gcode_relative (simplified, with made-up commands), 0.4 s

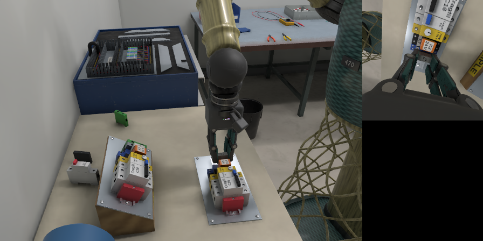R 602 52 78, 0 0 -100, 98 -18 0, 27. Base. Camera 858 577 553, -23 -80 -55, -96 29 -2

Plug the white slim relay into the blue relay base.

G91 G1 X1.0 Y3.1 Z-6.3 A0.0 B0.0 C-0.3 S16.3
